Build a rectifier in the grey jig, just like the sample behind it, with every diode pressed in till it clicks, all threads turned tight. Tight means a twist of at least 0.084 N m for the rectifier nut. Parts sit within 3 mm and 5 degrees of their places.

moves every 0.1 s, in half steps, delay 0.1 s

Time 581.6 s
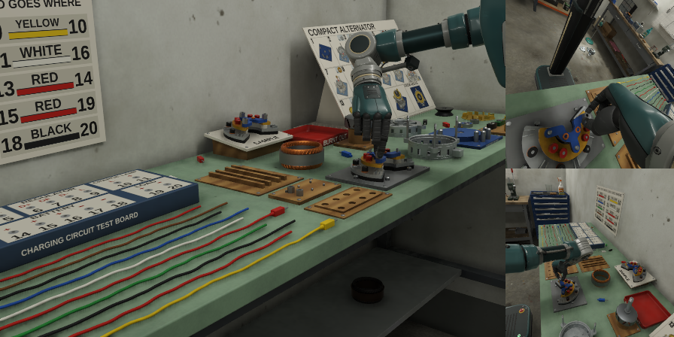C515 R563578560501600500490500400001t514535624i516558625m507544570r490540561l479540555e636512555

R502500496502608500500t503512496m500500497l500500498e593478483
R502500498500620500500m500500497r500501497
R500500498500618502500
R500500498502600502500m500500497l500501499
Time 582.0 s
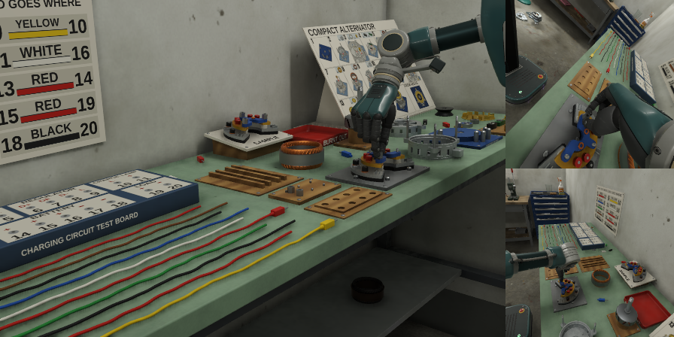C515 R564578560501600500430501429001t513536624i516558625m507544566r490540559l479540553e651508552

R502500496502582502500r499501498
R502500496500574500500
R502500496500568500500
R500500496502564500500m500501499r500502499l500501499
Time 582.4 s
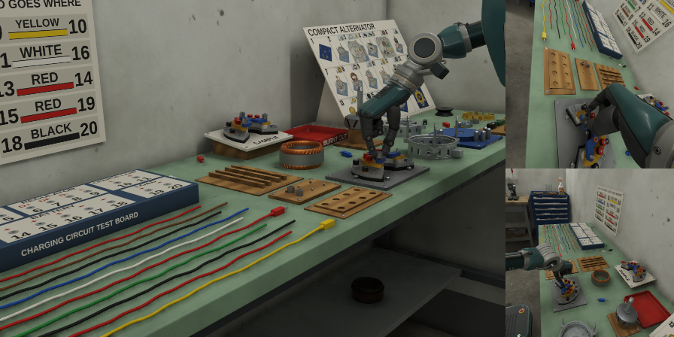C515 R564578560501600500400501492001t514536624i516558625m507544564r490542556l479541552e663503548

R500500496502562500500
R500500496500564500500
R500500496500568500500
R500500496500574500500
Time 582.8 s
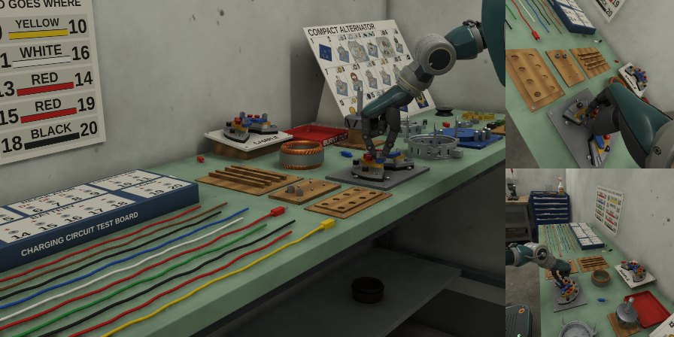C515 R564578560501600500407501537001t514536624i516558626m507545563r490543556l478542551e664503547

R500500498502580500500
R500500498502592500500
R500500498502608498500
R500498498502608498500
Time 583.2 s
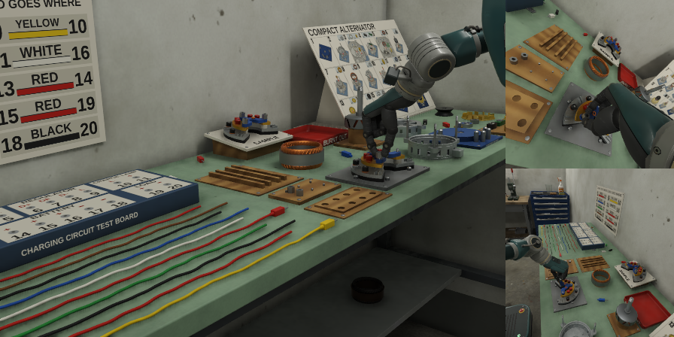C515 R564578560500600500446500584001t514536624i516558625m507545563r490543556l478542551e656512549

R500498498502594498500
R500498498500564498500
R502498496500532498500t504511497i502490497
Rt502505499i501495499
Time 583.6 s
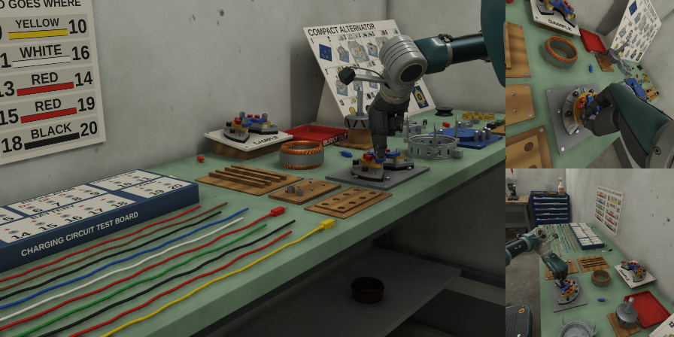C515 R564578560499600500499500600002t514535624i516558625m507545563r490543556l478542551e645520551

R502498496500498498500t499500500i499500500
R500498498500480498500t499499500i499501500
R500498498500462500500t499498500i499501500
R500498498500432500500t500498499i500502499
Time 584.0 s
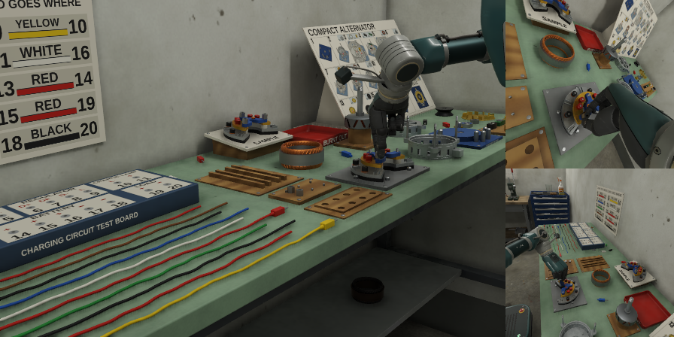C515 R564578560500600500494500600004t514533625i515560626m507545563r490543556l478542551e648518550

R500498496498402500500t500497499i500504499
R502496496500392500500t500496500m500498503r500498504l500499504
R502496496500400502500m500499504l500499503
R500496498498410502500t501499500m499499507r500498507l501498506
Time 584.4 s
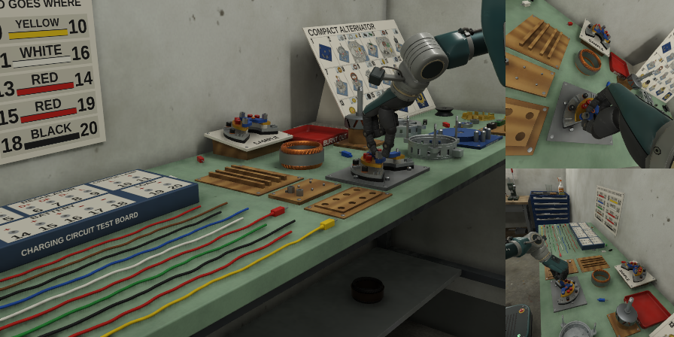C515 R564578560501600500440501580009t514530624i516563625m507545563r490543557l478541551e659510548

R498496498498420502500m499500504r500500504l500499503
R498496498498430502500m500498504r500500504l500500503
R500498500500436502500m500499504r500500502l500500502e502482502
R500498500500436502500r500500502
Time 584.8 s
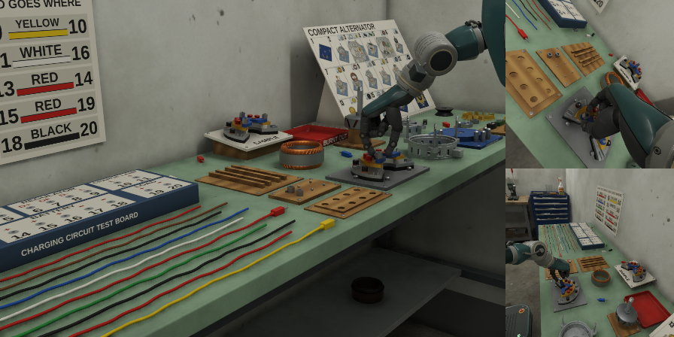C515 R564577560501600500405501532009t515529624i516564625m506543570r490541563l478540557e665504547

R498498498500436502500r500500502
R498500496500434500500m500501502l501500501
R498498496500434500500r500499501
R500498494498424500500
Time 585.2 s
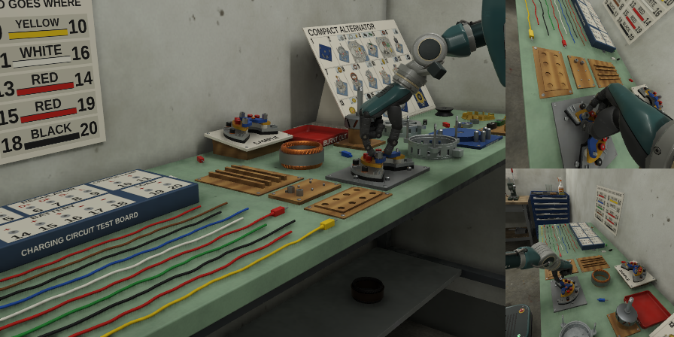C515 R564577560501600501401501486009t515530624i516564625m506543573r490541565l478540558e662503548

R500498494498406500500
R500498496500392502500
R498500496500384502500e407530525
R500500496500384500500
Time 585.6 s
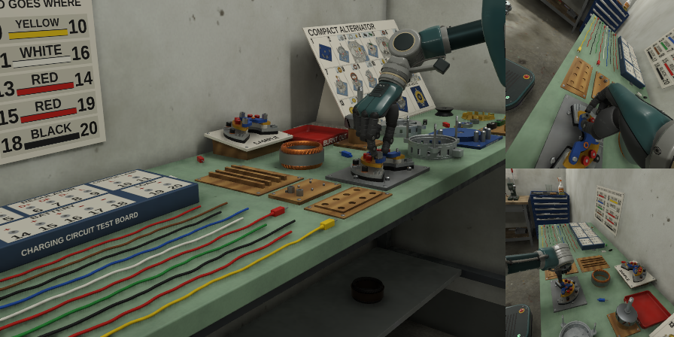C515 R564577560500600500438500422009t515529624i516564625m506543574r490540566l479540559e647510553

R500500496500398498500
R502502496500422498500t500503500i500497500
R502502496500454498500t500504500
R502500498502480498500i500497500
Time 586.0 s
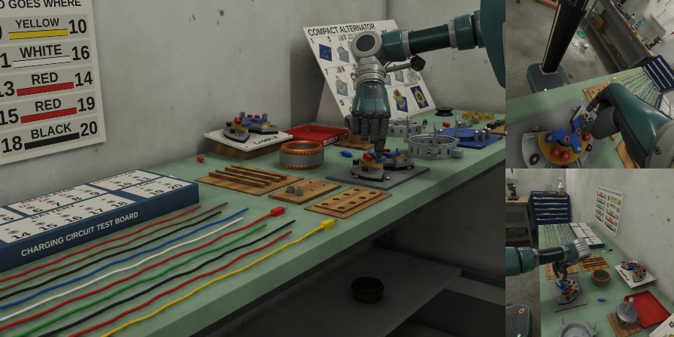C515 R563578559499600499499499400007t515531624i516563625m506543574r490540566l479540559e632514555

R502500498t500504500i500496500
Rt500504500
R500500496500500500500t500499500i500496500
Rt500501500i500499500
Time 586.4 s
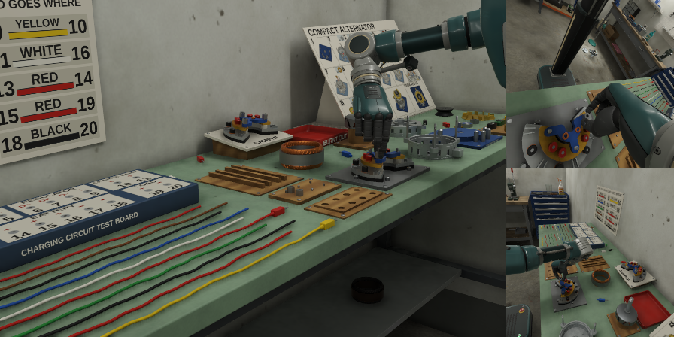C515 R564578560500600500504500400003t515533625i516559625m506543574r490540566l479540559e632514555

Rt501505499i501496499m500500499r500500499
R500498498500510500500t501511497i501493497m500500497r500500497l500500498
R500498498500532500500t501513496i502490496
R500500498502562500500m500500497r500500497l501500497e548490496
R500500498502592500500m500500497r500500497
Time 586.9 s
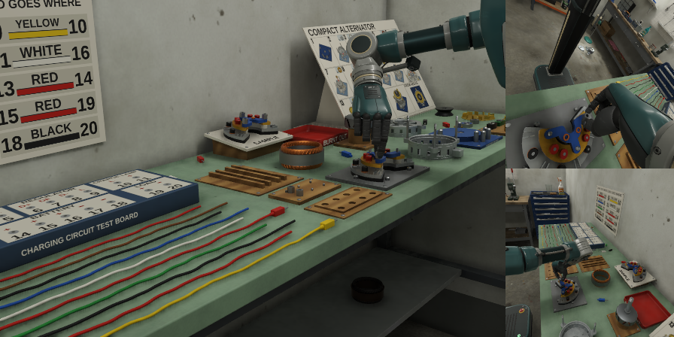C515 R563578560500600500488500401001t515535624i516558625m506543571r490540563l479540557e637513555

R502498498502612500500i501490497m500500497l501501498
R502498498502620500500m500500497r500500497l500500498
R500498498500614502500
R500498498500596502500t503510497m500500497r500501497l500500498
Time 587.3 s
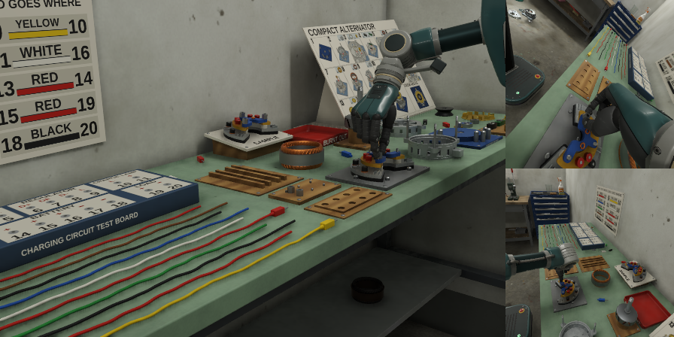C515 R564578560501600500420501440001t514535624i516558625m507544568r490540560l479540554e656508550

R500500498502578500500
R500500498502572500500m500500497r500501498l500501498
R502500498500568500500
R502500496500566500500m500501498r499501498
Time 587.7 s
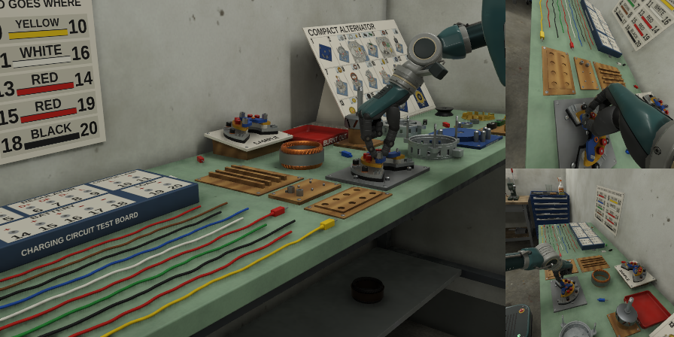C515 R563578560501600500400501494001t515535624i516558625m507544565r490541558l479541552e663504547

R500500496500564500500
R500498496502566500500t502511497m500501499r499501499l500501499
R500500496502572500500
R500498498502576500500
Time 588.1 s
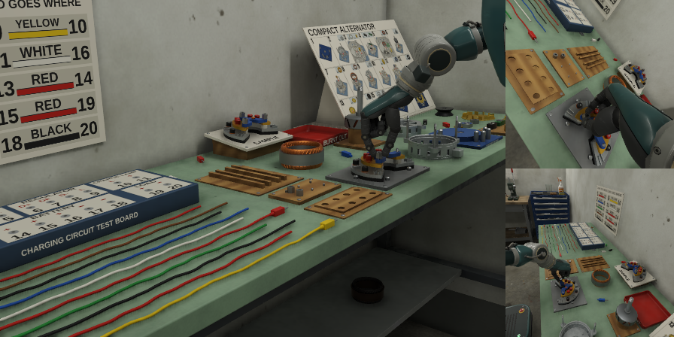C515 R564578560501600500409501541001t515535624i516558625m507545563r490542556l478542551e664505547

R500498498500582500500
R500500498500596500500
R500500498502610500500
R500498498502604498500
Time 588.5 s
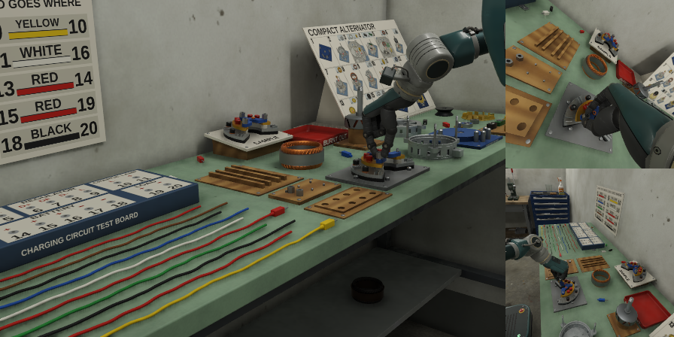C515 R564578560500600499443501582002t515535624i516558625m507545563r490542556l478542551e659511548

R500498498502586498500
R500498498502554498500
R500498496500524498500t502508497i501492497r500501500
R502498498500504498500t500503499i500497499
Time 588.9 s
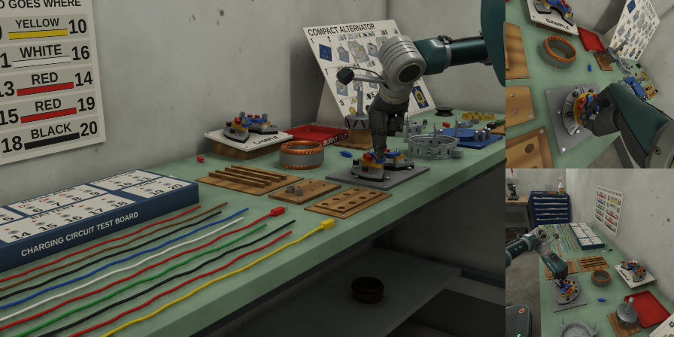C515 R563578560499600500502500600002t515535624i516558625m507545563r490542556l478542551e645522550

R502498498500494498500t500499500i500501500r500499500
R500498496500476498500t500499500r500499500
R500498496500454500500t500499500i500502500
R500498498500422500500t500498500i500502500
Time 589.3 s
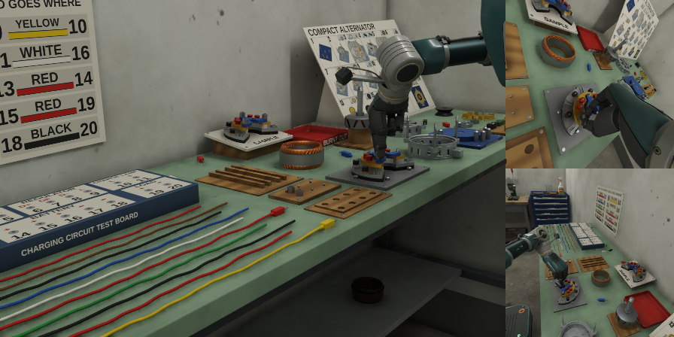C515 R564578560500600500496500600004t515533624i516560625m507545563r490542556l478542551e646521550

R502496498498398500500t500496500i499504500
R502496498498394500500
R500496496498402502500m500500502r500500502l500499501e552438489
R498496496498412502500m500498504r500500504l500498504
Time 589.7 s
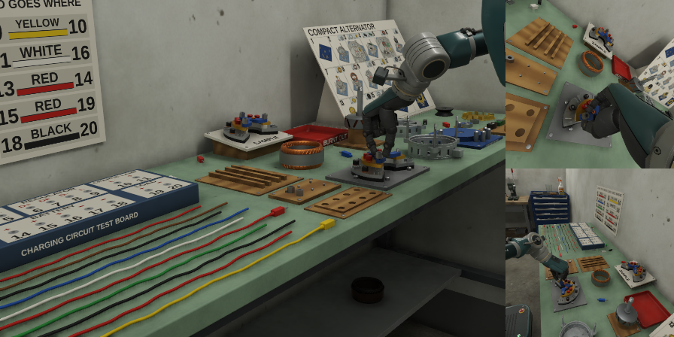C515 R564578560502600500429501570010t514529624i515564625m507545563r490541556l478542551e662507547

R498496498500424502500m500499504r500499503l501497504
R500498498500432502500m500499507r500499506l501499505
R500498500498436502500
R500498500498436502500m499501504r500500504l500500503
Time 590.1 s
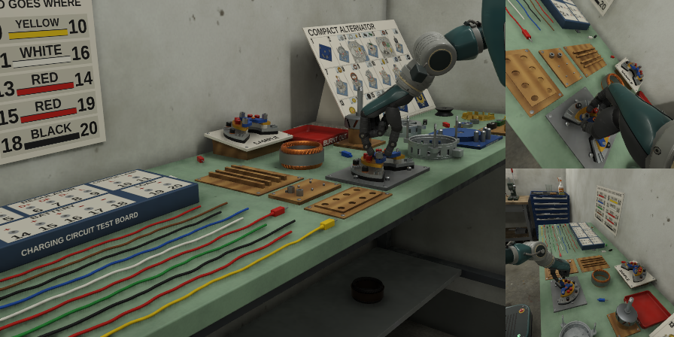C515 R564578560501600500404501529010t514529624i515564625m507543568r490540561l478539555e665504547

R498498498500436502500m499500502r500500502
R498498496500434500500m500500502r500500502l500500502
R500498494500432500500m500500502
R500498494500418500500l501500501
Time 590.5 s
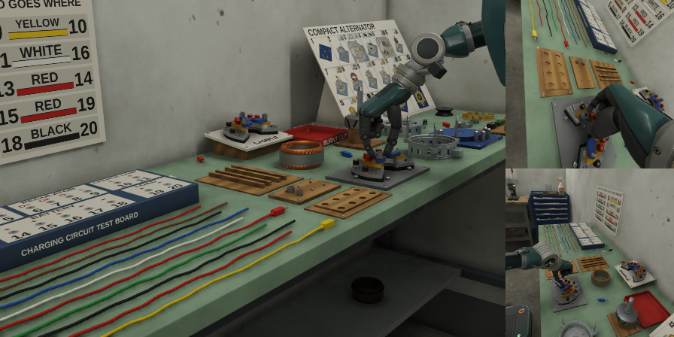C515 R564577560501600500402501482010t514529624i515564625m506543573r490540565l478539559e662504548

R500500494500402500500
R498498496498390500500e417532524
R498500496498382500500
R500500496500388500500
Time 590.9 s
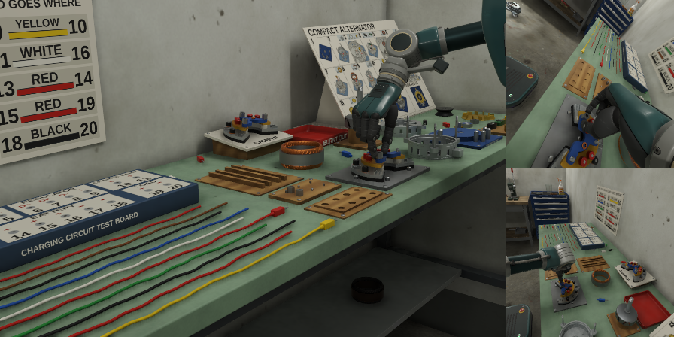C515 R564578560500600500434501424010t514529624i515564625m506544574r490540566l479539560e650511552

R502502496500402500500t500501500i500499500
R502500496500430498500t501505500i501495500e438506507
R502500498500464498500
R502500498502486498500t500505500i500495500
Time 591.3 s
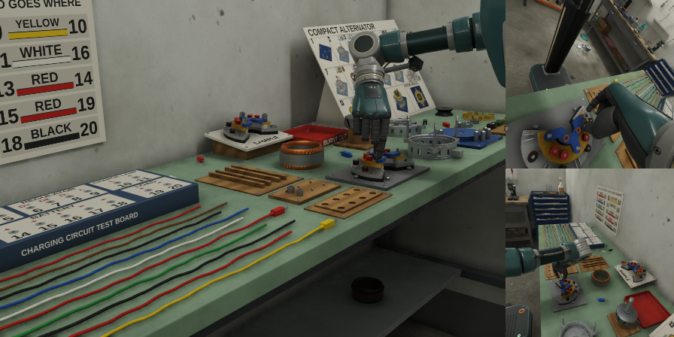C515 R563578559500600500501500400006t515532624i516562626m506544574r490540566l479539560e632514555

R502502498t500505500i500495500
Rt500499500i500495500
Rt501503499i501496499
Rt501508497i501493497m500500498r500500498l500500499
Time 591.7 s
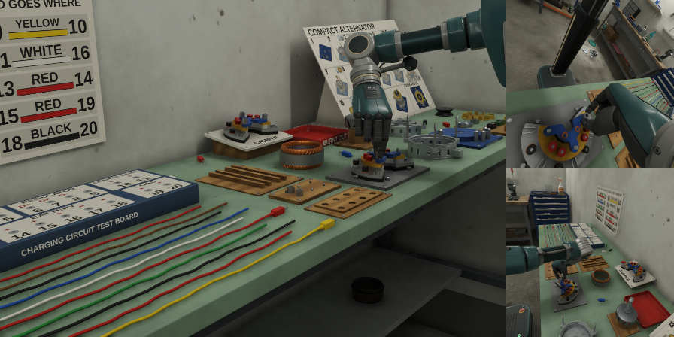C515 R563578560500600500504500400003t515534625i516559626m506544574r490540566l479539560e631514555

R502500498500516500500t501513496i502489495m500500497r500500497l500500497
R502500498500542500500m500500497l501500497
R502498498502572500500i502489496m500500497r500500497
R502498498502600500500m500500497r500500497l501501498e585482488
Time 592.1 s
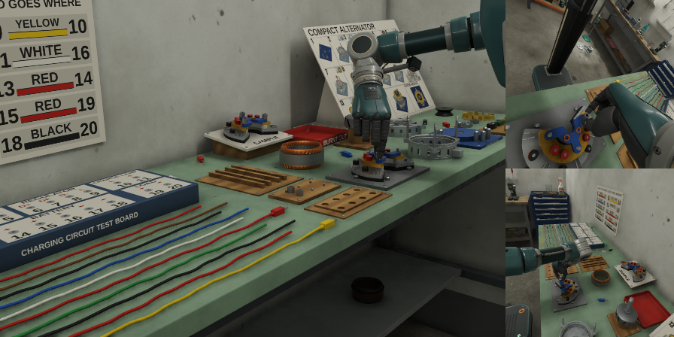C515 R563578560501600500491500400001t514535624i516558625m506544571r490540563l479539557e635514555

R502498498502616502500t503511497m500500497l500500498
R502500498502622502500m500500497r500500497l500500498
R502498498500610502500m500500497l500500498
R500498498500590502500
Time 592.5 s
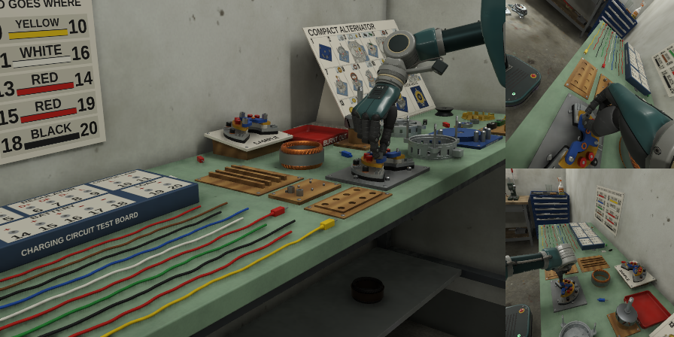C515 R564578560501600501416501445001t514535624i516558625m506544567r490540560l479539554e658508550

R500500498500576500500m500500497r500501498l500501498
R500500496502570500500
R500500496502566500500
R500498494500564500500m500501498r500501498l500501499
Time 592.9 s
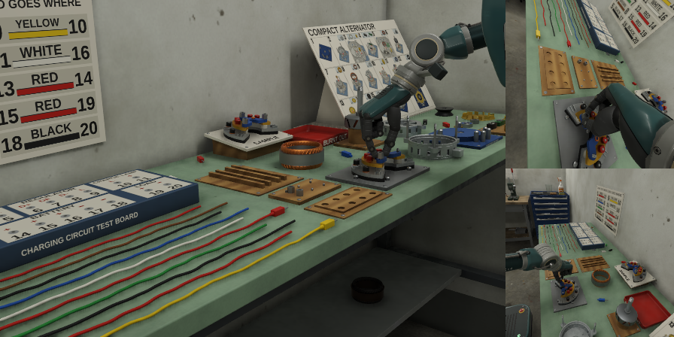C515 R564578560501600501400501498001t515535624i516558625m506544564r490541558l478540552e664504547

R500498494500564500500
R500500496500568500500
R500500496500574500500t504511496r499502499l500501499
R498498496502578500500
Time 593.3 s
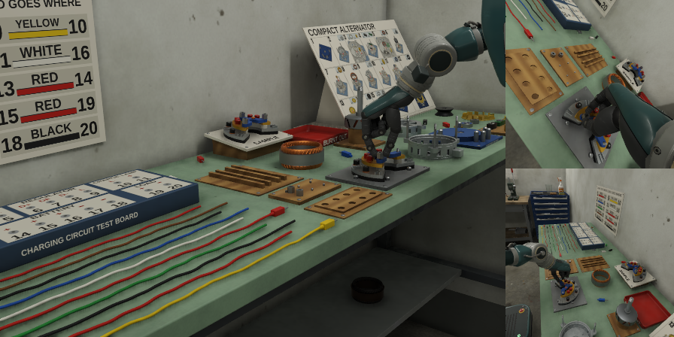C515 R564578560501600499410501544002t514535624i516558625m506545563r490542556l478541551e664505547

R498498496502586500500
R498500496502602500500e445550515
R500498496502610500500
R500498496502600498500
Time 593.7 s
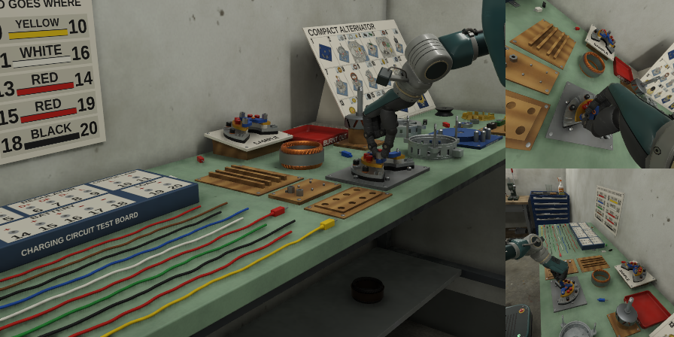C515 R564578560500600499449500586002t515535624i516558625m506545563r490543556l478542551e658512548

R500498496502576498500
R500498496500544498500
R500498498500518498500t502507498i501494498
R500498498500502498500t500501500i500499500
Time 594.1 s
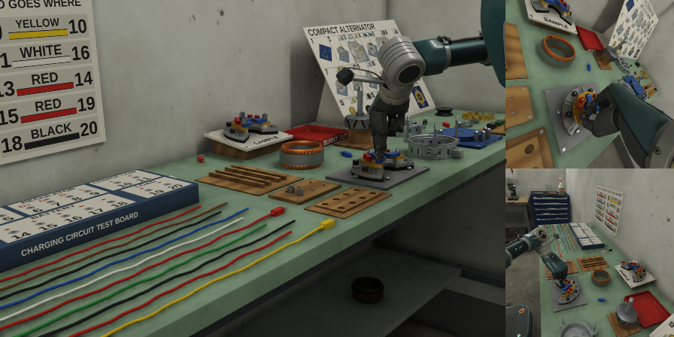C515 R564578560499600500503500600002t515535624i516558625m506545563r490543556l478542551e645522550

R500498498500488498500t500499500i500501500
R500496498500470498500t500499500i500501500
R500496498500446500500t501498500i500502500
R500498498498414500500t501498500i500503500e574438494
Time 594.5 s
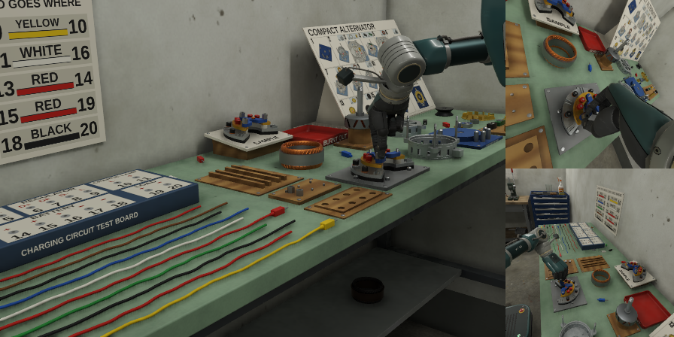C515 R564578560500600500493500600005t515533624i516559625m506545563r490543555l478542551e647521550

R502498496498394500500t500498500
R502496496500396502500
R502498496500404502500i500502500m500500502r500499502l500499501
R500498498498416500500i499502500m500499505r500498504l500498503
